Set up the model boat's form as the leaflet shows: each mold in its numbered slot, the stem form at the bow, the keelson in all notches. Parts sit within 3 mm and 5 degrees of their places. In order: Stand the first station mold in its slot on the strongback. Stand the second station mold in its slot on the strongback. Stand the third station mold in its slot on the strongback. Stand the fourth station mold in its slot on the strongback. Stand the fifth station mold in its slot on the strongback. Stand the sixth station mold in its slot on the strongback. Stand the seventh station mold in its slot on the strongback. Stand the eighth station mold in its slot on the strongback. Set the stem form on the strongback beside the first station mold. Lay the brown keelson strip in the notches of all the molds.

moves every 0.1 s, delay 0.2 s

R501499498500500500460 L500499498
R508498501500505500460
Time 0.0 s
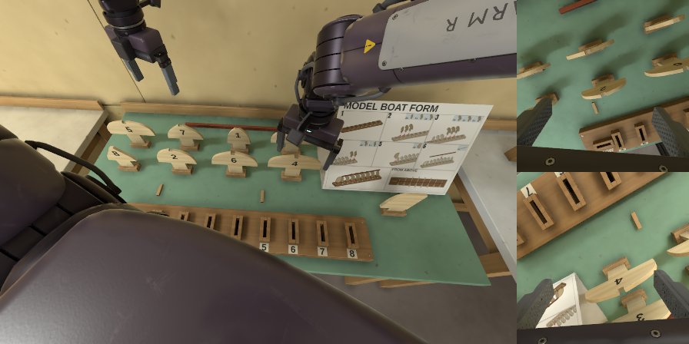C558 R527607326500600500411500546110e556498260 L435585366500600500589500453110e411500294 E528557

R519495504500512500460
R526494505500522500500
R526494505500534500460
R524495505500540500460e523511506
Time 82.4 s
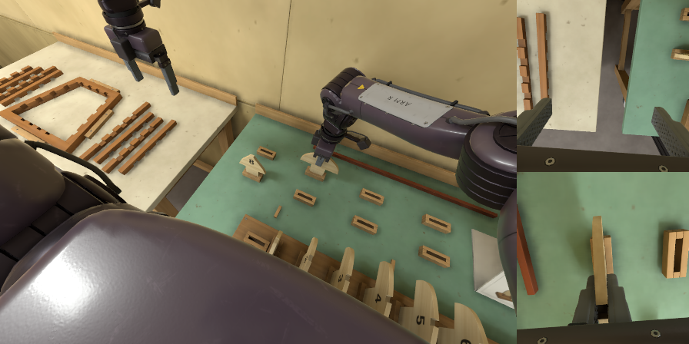C558 R551645349500600500454500411008e572549281 L435585366500600500589500453110e410500294 E528557

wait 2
R500489498
R502478497
R510472490500497501500
R519471481500494500500
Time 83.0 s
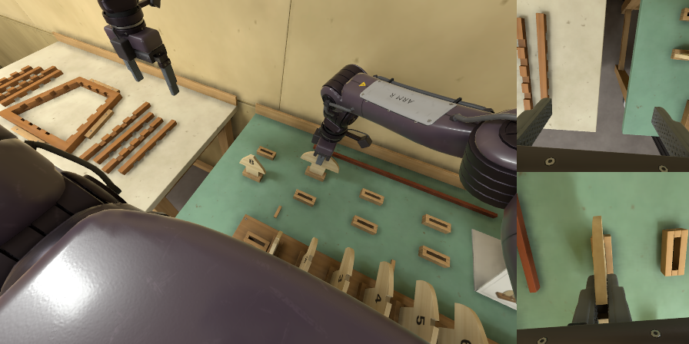C558 R551641349500600500454500411008e573546281 L435585366500600500589500453110e410500294 E528557

R529474472500487500500e535474481
R535480465500479501500e538474476
R537484464499476501500
R537487465499475500500
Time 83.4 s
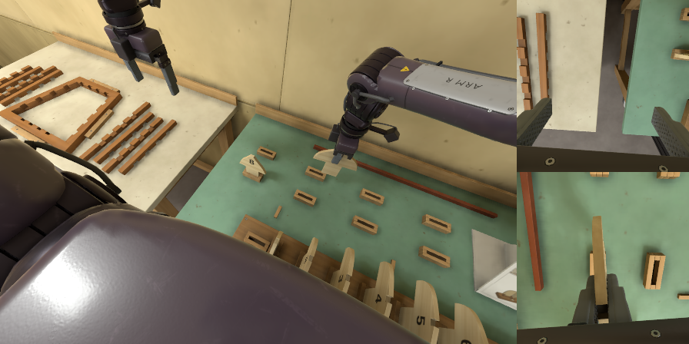C558 R563630338500600501473501404008e590535272 L435585366500600500589500453110e410500294 E528557

R535488466499474500500
R536489465500474500500
R536489465500475500500
R537490465500475500500e519485467
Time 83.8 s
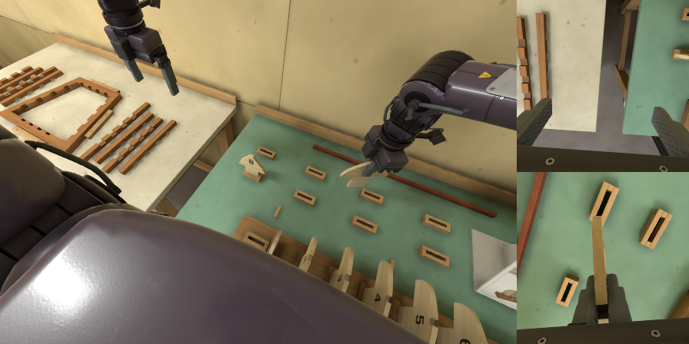C558 R579625324500600500513500401008e604527257 L434585366500600500589500453110e410500294 E528557

R537490465500475500500e517488467
R536490465499475500500e520499466
R536491465499475499500
R536491465500474499500
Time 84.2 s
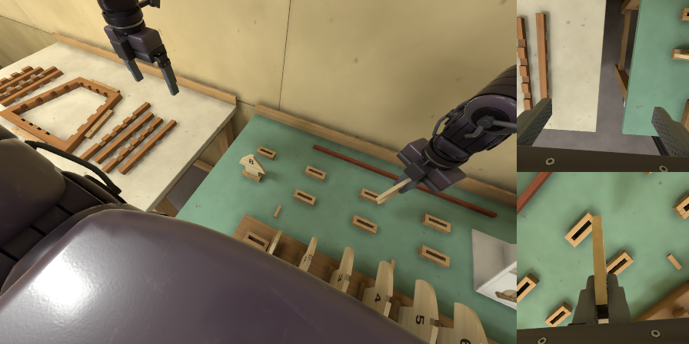C558 R595620309499600500550500413008e614523241 L434585366500600500589500453110e410500294 E528557

R537490465500474500500
R537490465500475500500
R536491465500478500500e510507465
R535491466499483500500
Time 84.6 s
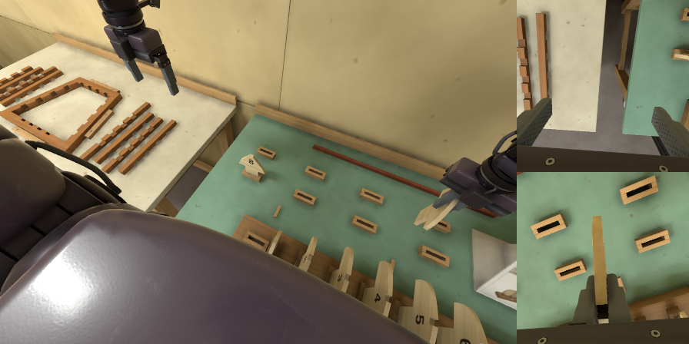C558 R611616294500600500579500439008e620522223 L434585366500600500589500453110e410500295 E528557

R528493474499490500500
R517495483500495499500
R507497492
hold
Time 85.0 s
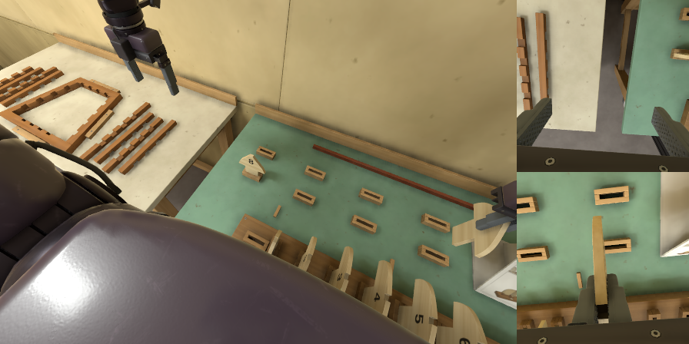C558 R623613283500600500589500454008e622525211 L434585366500600500589500453110e410500295 E528557

R500500499
hold
hold
B494497500
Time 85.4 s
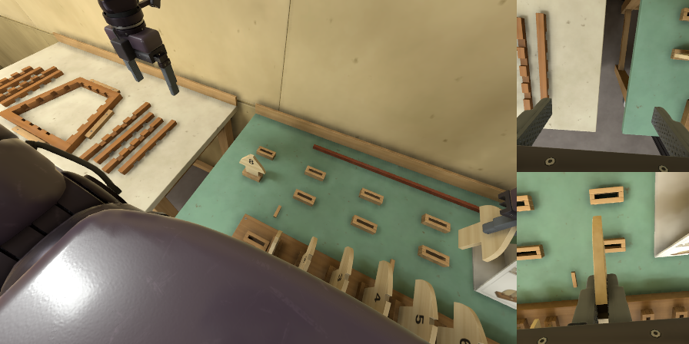C558 R624613282500600500589500454008e622526210 L434585366500600500589500453110e410500295 E528557

B483492500
R499498496 B471487500
B460483500
B452479501
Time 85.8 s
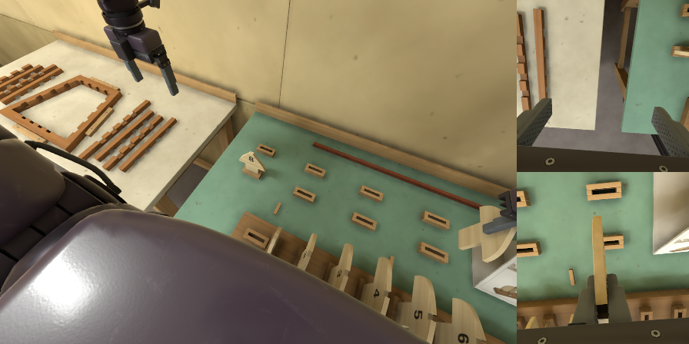C558 R624613281500600499589499454008e622525207 L434586365500600499588500453110e409500291 E528557

B447476501
B445476500
B445476500
B449477501
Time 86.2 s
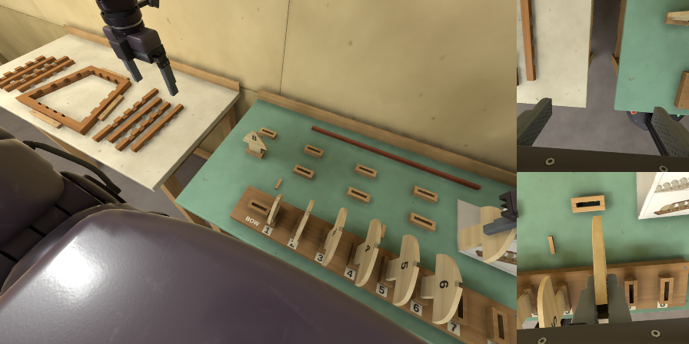C558 R624613282500600500589500454008e622526211 L434585366500600500589500453110e410500295 E528557

B454480501
B462484500
B472488500
B484492500
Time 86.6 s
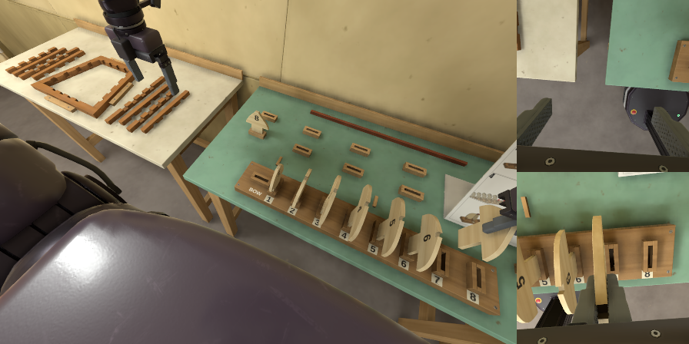C558 R624613283500600500589500454008e622526214 L435584367500600500589500453110e410500299 E528557

hold
hold
hold
hold
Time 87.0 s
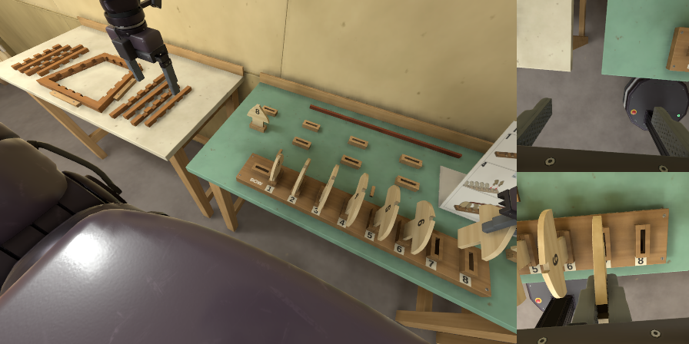C558 R624613283500600500589500454008e622525212 L435585367500600500589500453110e410500296 E528557

hold
hold
hold
hold
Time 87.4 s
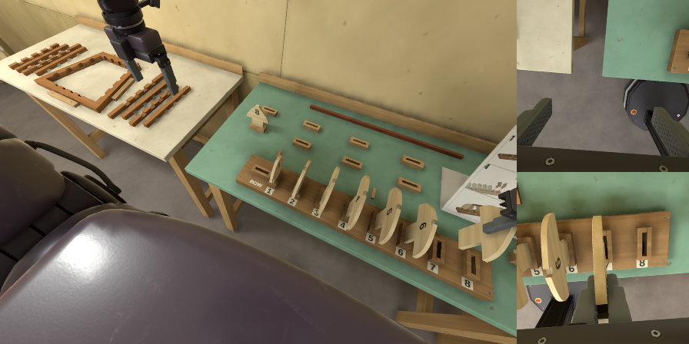C558 R624613282500600500589500454008e622526211 L434585366500600500588500453110e410500295 E528557

hold
hold
R500509497
R500520495
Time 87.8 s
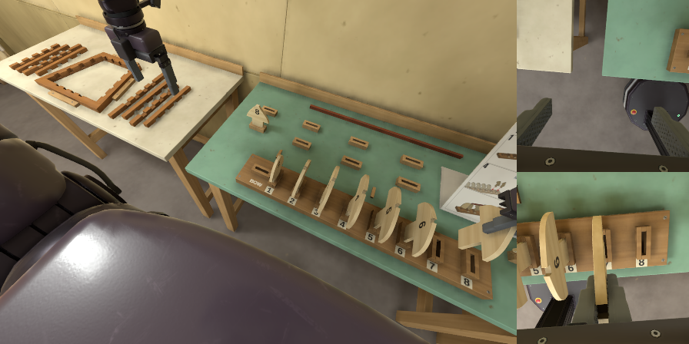C558 R624614282500600500589500454008e622525210 L434585366500600500589500453110e410500295 E528557

R500530496e505515505
R501533497e506520505
R501528498e505518504
R500518499e504514503
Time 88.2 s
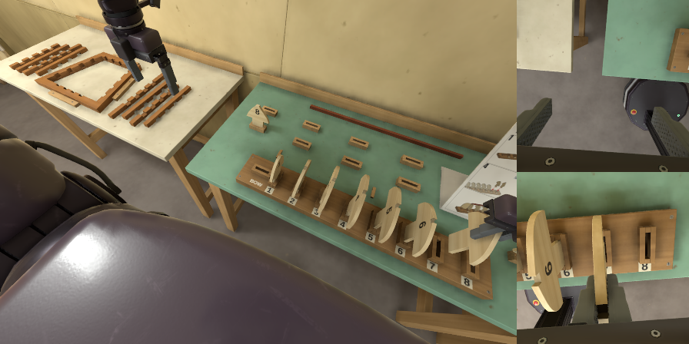C558 R624625282500600499589500454008e624532212 L434585366500600500589500453110e410500295 E528557

R499509499
hold
hold
hold
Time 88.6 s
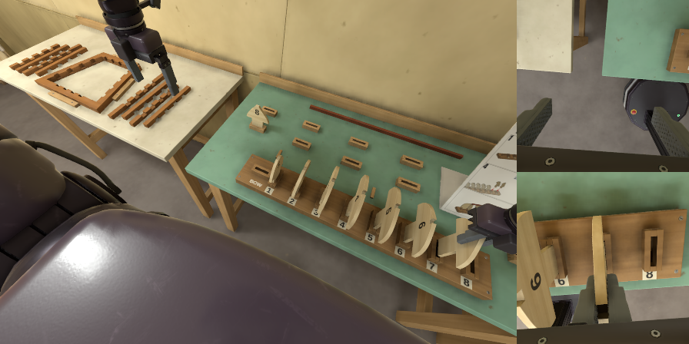C558 R624631281500600500589500454008e625536212 L434585366500600500589500453110e410500295 E528557

hold
R501501499
R501503499501501501500
R500505499
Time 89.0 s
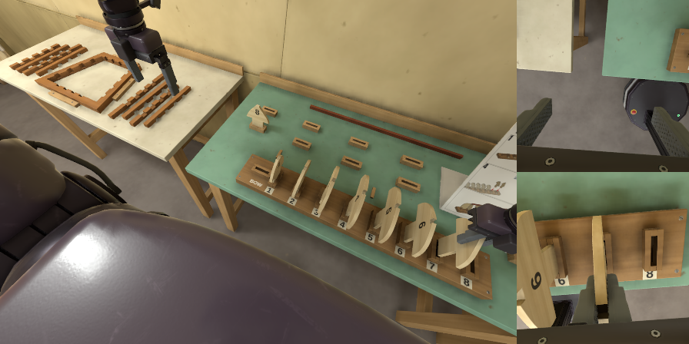C558 R625631282500600500589500454008e625536212 L434585366500600500589500453110e410500295 E528557

R500505499500500500500
R500505499
R500504499
R499505499e501507502
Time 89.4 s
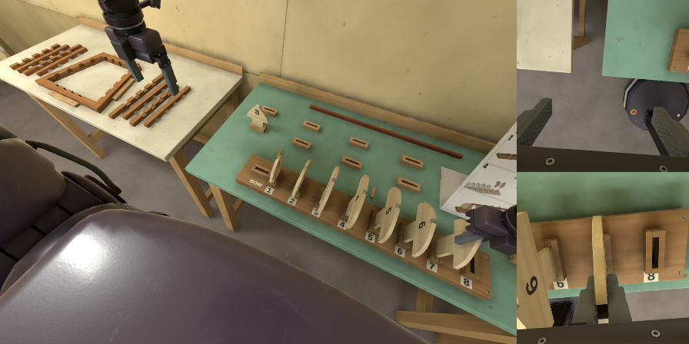C558 R625634282500600500589500454008e625537212 L434585366500600500589500453110e410500295 E528557

R499505499e502510500
R500505499e501506502
R500505499
R500505499
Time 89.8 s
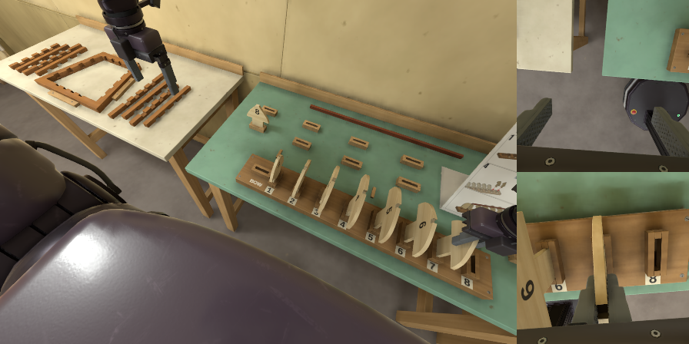C558 R625636282500600500589500454008e626539212 L434585366500600500588500453110e410500295 E528557

R499504499
hold
hold
hold
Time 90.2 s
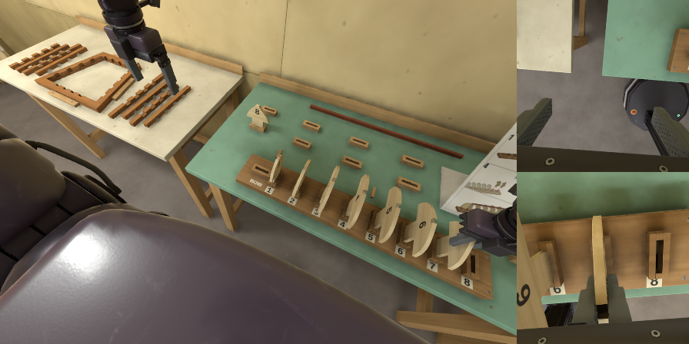C558 R625638282500600500589500454008e626540213 L434585366500600500589500453110e410500295 E528557

R500501499500500500531
hold
hold
hold
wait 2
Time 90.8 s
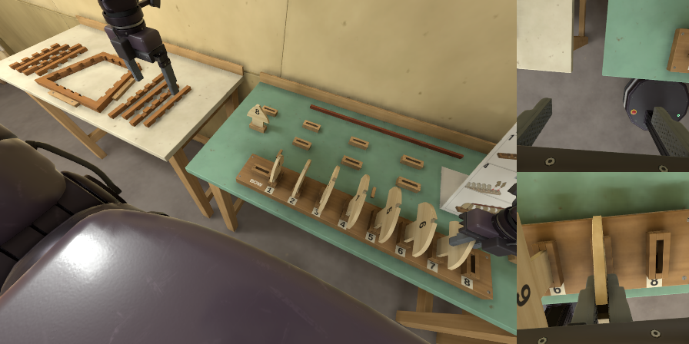C558 R625638282500600500589500453024e626540213 L434585366500600500589500453110e410500295 E528557

R499498498
hold
hold
hold
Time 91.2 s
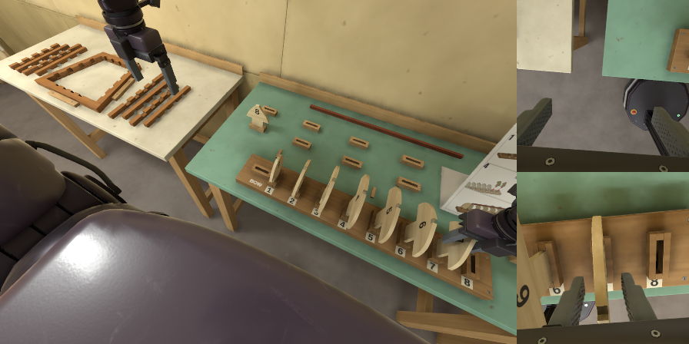C558 R625638281500600500589500454039e626540213 L434585366500600500589500453110e410500295 E528557

hold
R500487499
R499472500
R493459505500502500500
R486455511500505500500
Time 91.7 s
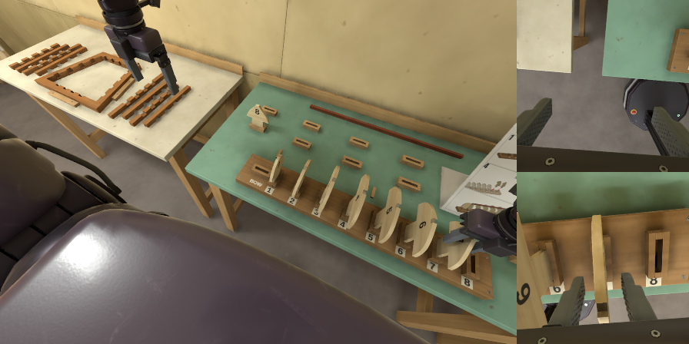C558 R625634282500600500589500454039e626538211 L434585366500600500589500453110e410500295 E528557

R474466523500512500500e495483523
R464481534500520501500e491480539
R461492538500524501500e487481546
R462498536500525500500e486489545
